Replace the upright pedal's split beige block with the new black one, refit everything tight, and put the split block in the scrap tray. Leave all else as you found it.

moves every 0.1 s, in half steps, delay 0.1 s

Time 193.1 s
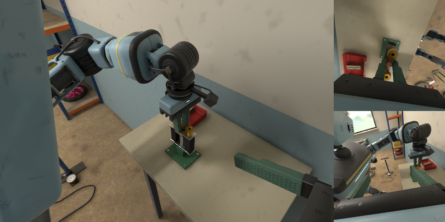C542 R509555276432528567570501571110e538608203 L505604344500600499424500435019e436557380

L498510501
L498502501
L500496500501500502500
L499494498
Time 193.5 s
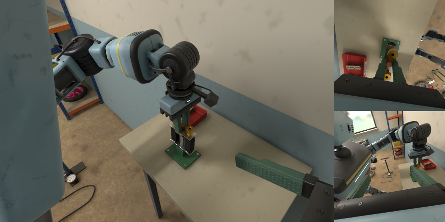C542 R509555276432528567570501571110e538608203 L505604344500600499424499435019e437556380

hold
hold
L498494501500500500519
hold
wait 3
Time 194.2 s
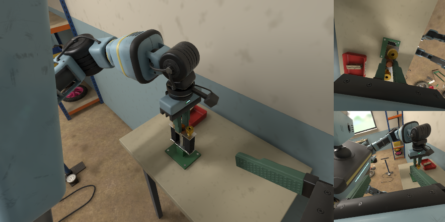C542 R509555276432528567570501571110e538608203 L505604344500600499424499435019e436556380

hold
hold
hold
L499494498
